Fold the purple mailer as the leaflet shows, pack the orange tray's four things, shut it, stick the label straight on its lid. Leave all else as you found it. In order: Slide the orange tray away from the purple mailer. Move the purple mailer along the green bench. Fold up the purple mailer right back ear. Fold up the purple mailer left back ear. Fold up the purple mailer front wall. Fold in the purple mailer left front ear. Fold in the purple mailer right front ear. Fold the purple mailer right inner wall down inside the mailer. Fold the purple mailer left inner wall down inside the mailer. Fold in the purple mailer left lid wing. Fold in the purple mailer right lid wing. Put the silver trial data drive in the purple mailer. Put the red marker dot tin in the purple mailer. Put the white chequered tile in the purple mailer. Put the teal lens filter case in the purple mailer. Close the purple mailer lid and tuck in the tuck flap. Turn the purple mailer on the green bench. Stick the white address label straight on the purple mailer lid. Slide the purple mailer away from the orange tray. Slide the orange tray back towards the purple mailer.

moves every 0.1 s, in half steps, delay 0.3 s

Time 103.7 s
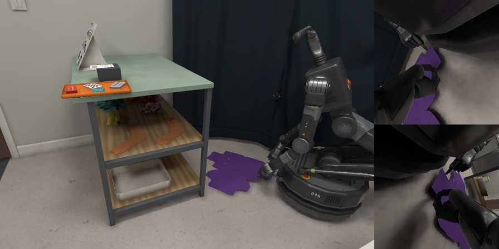C526 R684774636476595519444503417000t533578595i528605623m506541564r490538559l478538555e741661630 L646774579473595515444497417000t533422594i529392622m505460564r490462559l478462555e671661526

R493492490i502519491 L505492508i501483492
R490478492498500504500i502520491 L500478512
R486462497i502520491 L495462515504500499500
R483452499499500506500 L493452519506500501500i501482491
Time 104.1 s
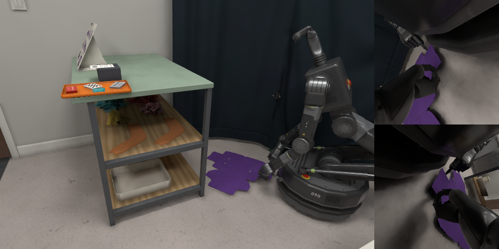C526 R684774636476595520444503417000t533578595i528607622m506541564r490538559l478538555e741661630 L646774578473595515444497417000t533422594i528393622m505460564r490462559l478462555e671661526

R481452496499500506500i502519490 L494452520506500501500i501481491e506492458
R481452496499500506500i501516491e538492511 L497452521506500501500e495492456
R481452496499500506500i501515492 L496452519506500501500e496492462
R481450496i501516491 L497450521507500500500i501480490
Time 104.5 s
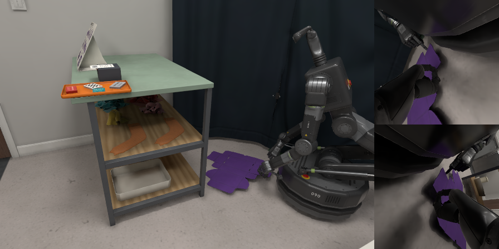C526 R682768637474594520444503417000t533578595i529610622m506541564r490538559l478538555e748660630 L643768579472595516444497417000t533422594i529393622m505460564r490462559l478462555e674660520

R481450496499500506500i501519490 L496450519507500500500i501480490
R482450498499500506500 L496450519506500501500
R483456497499500506500i501522489 L498454518i501480489
R486470493i501522488 L501468516504500499500i502480489
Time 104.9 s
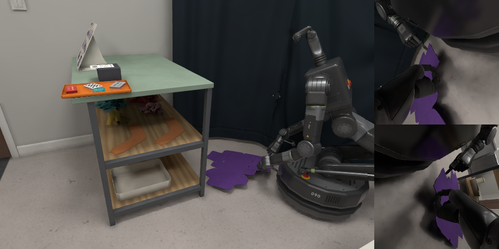C526 R679759639472594521444502417000t533578595i529607623m506541564r490538559l478538555e755658632 L641759581470594518444498417000t533422594i529392622m505460564r490462559l478462555e673658512

R492486488
Ri502522488
Li501479488
R494494487i502522488 L510492512i501478487
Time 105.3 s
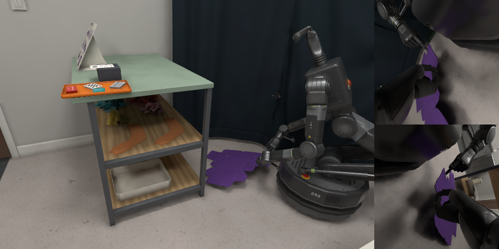C526 R677751641470593522444502417000t533578595i528608622m506541564r490538559l478538555e760657633 L638751583468593520444498417000t533422594i529391622m505460564r490462559l478462555e673657507

R489482490497500502500i502522488e494488502 L505480516504500499500i501479487e502488506
R485462491498500504500i501521489e492468505 L502460518e498468508
R485444491i501520490e493450507 L502444518e496450508
R490440488i501521490e496444508 L507438514503500498500i500479487e496444505
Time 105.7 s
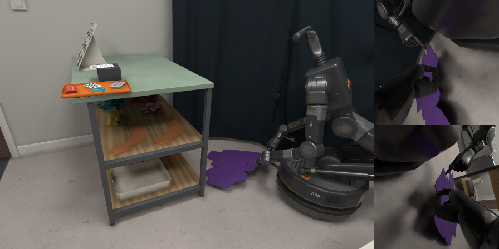C526 R677750641469593522444502417000t533578595i529609621m506541564r490538559l478538555e760657633 L638751583468593520444498417000t533422594i529391623m505460564r490462559l478462555e673657507

R495446484e496444508 L512444511i500480487e497444502
R496452486i501522489e492446503 L514450510i500481488e497446507
R498458482i501523487e489448502 L517458511i500482488e495448511
R498462482i501523487e488448503 L517460511i500483489e493448512
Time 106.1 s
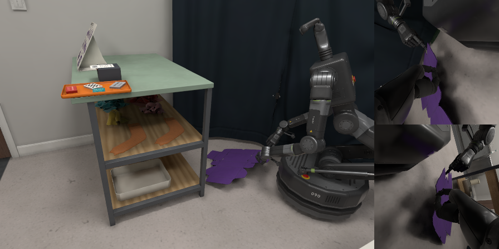C526 R675741642468592523445501417000t533578595i529608622m506541564r490538559l478538555e759647636 L636741584466592521444498417000t533422594i529391623m505460564r490462559l478462555e672648507

R501470480e482450502 L519470507502500496500i500484489e492450517
R503484479494500499500i501523486e476458499 L519484504501500494500i501485489e491458523
R501496480i501522486e483480499 L519496507i501485490e494480516
Ri500505496e494496502 L509502503i501496497
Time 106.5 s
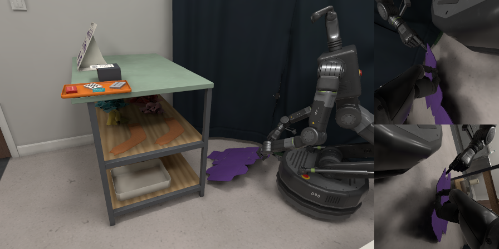C526 R675732642468592523444502417000t533578595i529609622m506541564r490538559l478538555e758636638 L636732584467592521444498417000t533422594i528392624m505460564r490462559l478462555e670636508

Ri500488507 Li500510506
R499496503i500484509 Li500512507
Ri500489506 Li500508505
R502504499e503504505 L502502499i500502502e497504495
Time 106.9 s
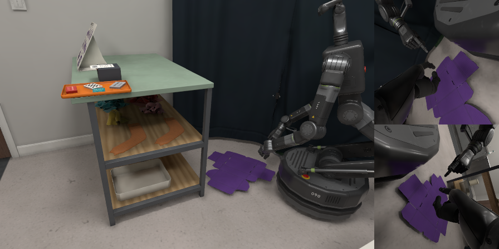C526 R676731639469593521444500417000t533578595i530629611m506541564r490538559l478538555e754630638 L640731584469593521444500417000t533422594i529380614m505460564r490462559l478462555e669631511

R505520497499500498500i500500499e504518514 L505518497499500498500e489518490
R508538495i500499500e510536522 L507538496e483538485
R507550496499500498500i500502499e508548523 L507552496499500498500e481550486
R503556498e502552521 L502558496e483554492
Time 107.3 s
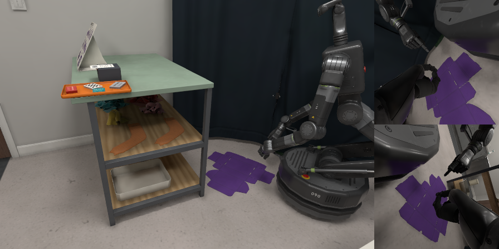C526 R676731639469593521444500417000t533578595i529610623m506541564r490538559l478538555e755630638 L639731584469593521444500417000t533422594i529391621m505460564r490462559l478462555e669631511

R500548500i500504498e503550519 L500548500e486552490
R498538501e510548519 L500538500e489550483
R497532502e513548520 L497532502e492550481
R496530501i501504498e515550519 L493528504e495552482
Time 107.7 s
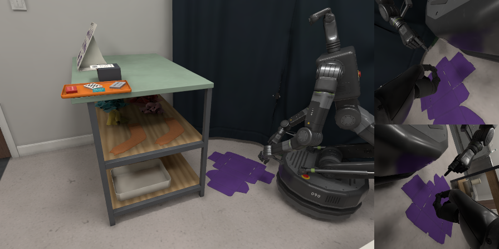C526 R678742638471593520444500417000t533578595i528607624m506541564r490538559l478538555e755640642 L641742583470593520444500417000t533422594i529390621m505460564r490462559l478462555e665640509

R493518504501500502500i501504498e521548517 L492518505501500502500e499550477
R498496504501500502500 L511508495499500498500e503500508
hold
L522530486
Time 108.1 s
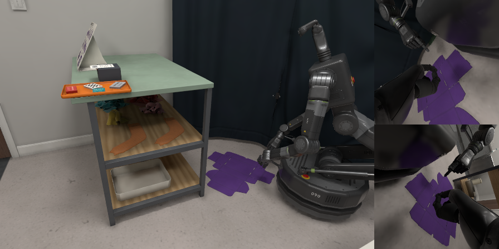C526 R678750637471594520444500417000t533578595i528606624m506541564r490538559l478538555e758649646 L640748584470593520444500417000t533422594i529390621m505460564r490462559l478462555e663650505

hold
hold
hold
R499500506
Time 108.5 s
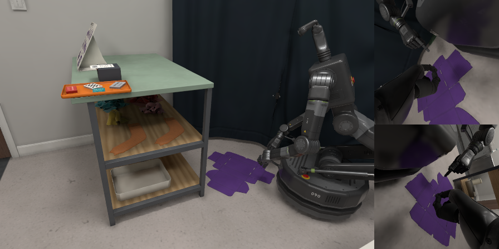C526 R677749638470593520444500417000t533578595i528606624m506541564r490538559l478538555e757649646 L641749584470593520444500417000t533422594i529390621m505460564r490462559l478462555e664650506

R494504516504502499500e491504489
R487510528506502498500e481510479
R488518529507502496500e475514469
R493524536509504492500e469516463
R501528531507506488500e464516456
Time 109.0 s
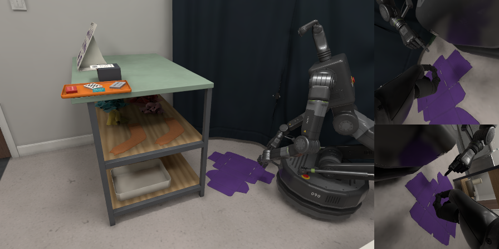C526 R677750640470593521444501417000t533578595i528606624m506541564r490538559l478538555e757649645 L641749584470593520444500417000t533422594i529390621m505460564r490462559l478462555e664650506

R514534517503506486500e459514453
R526538500499504484500e457512449
R533538478495504482500e458510451
R537536461490504481500e462506453
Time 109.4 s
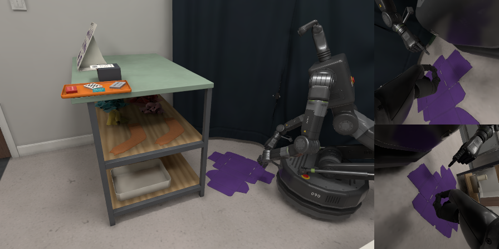C526 R675755646476593526442508419000t533578595i528606624m506541564r490538559l478538555e750652638 L641749584470593520444500417000t533422594i529390621m505460564r490462559l478462555e664650506

R534528454486502483500e466504460
R529522450487502487500e474502467
R520512461492500491500e483500478
R512506478494500494500e491500489
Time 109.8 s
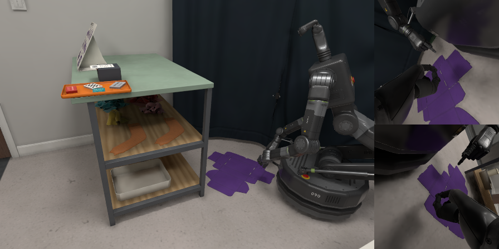C526 R683764641490597522441512420000t533578595i528606624m506541564r490538559l478538555e740655625 L641749584470593520444500417000t533422594i529390621m505460564r490462559l478462555e664650506

R504500492e496500498
hold
hold
hold
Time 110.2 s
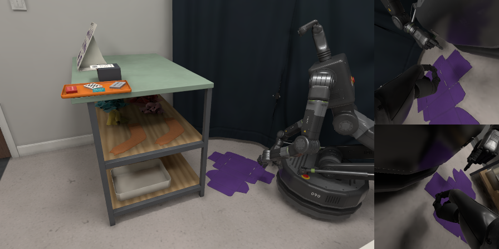C526 R687767634496599516441510420000t533578595i528606624m506541564r490538559l478538555e738655622 L641749584470593520444500417000t533422594i529390621m505460564r490462559l478462555e664650506

hold
hold
hold
R501498502
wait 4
L492502498498500501500
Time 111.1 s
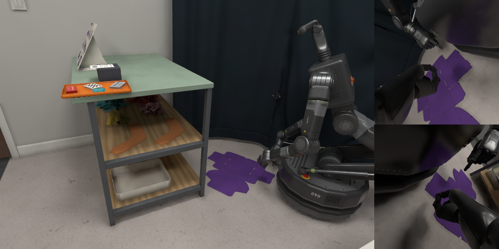C526 R687767634496599515441510420000t533578595i528606624m506541564r490538559l478538555e738655622 L641749584470593520444500417000t533422594i529390621m505460564r490462559l478462555e664650506

L476508497496500505500e503506515
L461516492493500507500e509510528
L454524485488498508500e514512539
L454530478486498504500e513512549
L469536470484498498500e515512555
L491538468483500492500e516512557
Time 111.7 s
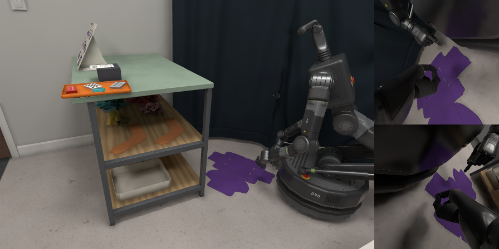C526 R688767634496599515441510420000t533578595i528606624m506541564r490538559l478538555e738655622 L636751582468593517444496417000t533422594i529390621m505460564r490462559l478462555e664651509

L515538468482500488500e517510556
L536536474485500484500e515506552
L549528484491500482500e514504546
L551520490493502483500e511502538
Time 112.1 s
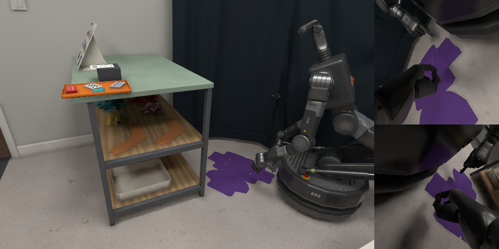C526 R687767634496599515441510420000t533578595i528606624m506541564r490538559l478538555e738655622 L629759576469595507444488418000t533422594i529390621m505460564r490462559l478462555e667654520

L540512495496502486500e508500526
L522504500e503500515
L508500502e501500504
Le498500501
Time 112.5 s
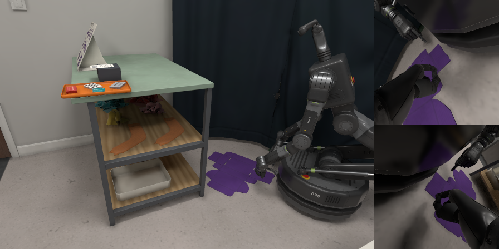C526 R688767634496599515441510420000t533578595i528606624m506540564r490538559l478538555e738655622 L639766572481598500442489419000t533422594i529390621m505460564r490462559l478462555e671654530

R500500500
hold
R498496501 L498496501
Re512510492 Le510510493
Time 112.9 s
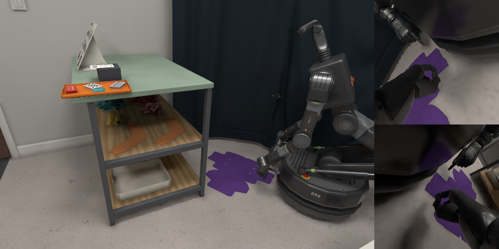C526 R688767634496599515441510420000t533578595i528606624m506541564r490538559l478538555e738655622 L642767572484599499441490420000t533422594i529390621m505460564r490462559l478462555e671654531

Re522518486 Le519520485
Re526526481 Le526528481
R498498501e522524483 L499498498e522526483
R502500499e516518487 Le514520488
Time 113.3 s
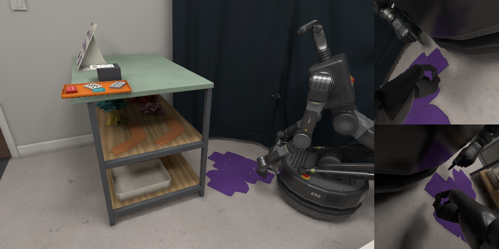C526 R687766635496599515441510420000t533578595i528606624m506541564r490538559l478538555e738655622 L642766572484599499442489420000t533422594i529390621m505460564r490462559l478462555e672655531

Re507508496 L500498500
hold
R500498500
hold
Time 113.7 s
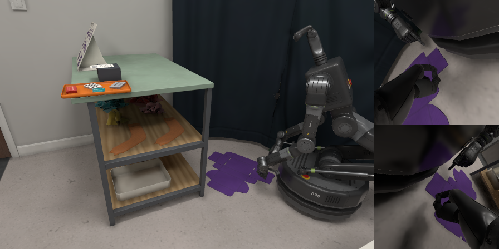C526 R688767634496599515441510420000t533578595i528606624m506541564r490538559l478538555e743660619 L642767572484599499442490420000t533422594i529390621m505460564r490462559l478462555e677660527

hold
R499520496504498502500e493502514 L503520501502500503500
R498542494508498504500e480504528 L504542502503502508500e466502513
R501552494509498506500 L506552501503502508500
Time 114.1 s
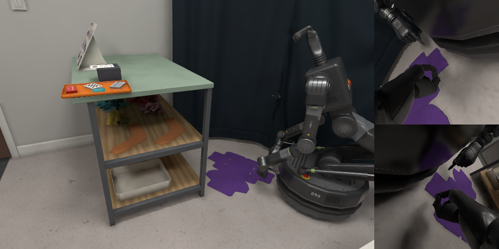C526 R687767634496599515441510420000t533578595i528606624m506541564r490538559l478538555e743660619 L642767572484599499442489420000t533422594i529390621m505460564r490462559l478462555e677660527

R499546496507500507500 L503548501503500508500
R498530494 L505532504503500505500
R498514494 L505516504
R498508494 L505510504
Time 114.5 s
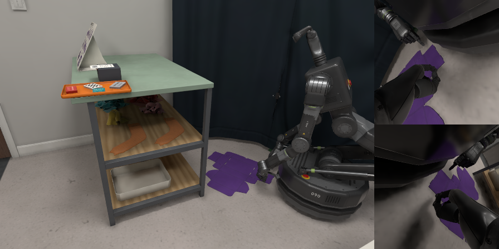C526 R687777634492598520442512420000t533578595i528606624m506541564r490538559l478538555e736661624 L643777572479598501442488420000t533422594i529390621m505460564r490462559l478462555e669661533

R497508495 L503508505
R493504493 L505504508
R493500490i500504498 L509500511
R491498487 L510500512
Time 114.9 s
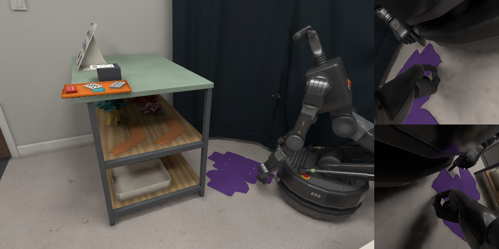C526 R687780633492597521442512420000t533578595i528606624m506541564r490538559l478538555e733661626 L643780573478597502441488420000t533422594i529390621m505460564r490462559l478462555e665660536

R490500488i501505497 L510500512
Ri501505496
R497498495i501507495 L504500507
R499500496500500500500
